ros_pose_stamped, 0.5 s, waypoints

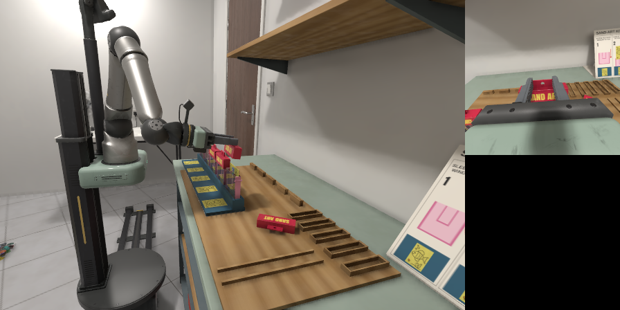R 431 -452 222, 99 1 -14, 1 -100 0, 39. Base. Camera 231 -1134 364, 28 93 -26, 96 -28 3
pose: {position: {x: 0.4308, y: -0.4519, z: 0.2223}, orientation: {x: -0.755, y: -0.003, z: -0.655, w: 0.002}}
gripper: {position: 0.0389}
base: {forward: 0.0000, left: 0.0000, turn_left: 0.000}

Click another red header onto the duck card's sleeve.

pose: {position: {x: 0.4285, y: -0.4588, z: 0.1917}, orientation: {x: -0.705, y: -0.018, z: -0.708, w: 0.018}}
gripper: {position: 0.0299}
base: {forward: 0.0000, left: -0.0002, turn_left: 0.000}
